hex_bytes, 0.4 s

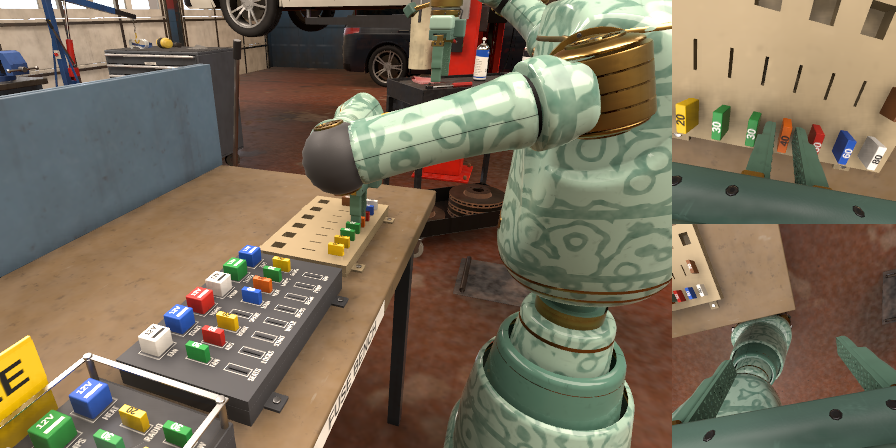R 239 127 1065, 0 100 0, 36 0 93, 110. L 42 385 830, 0 100 0, 36 0 93, 20. Base. Camera 427, 0 43 90, 100 1 0

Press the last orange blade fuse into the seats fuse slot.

800800800800800800000802801805800800800FFF800800800
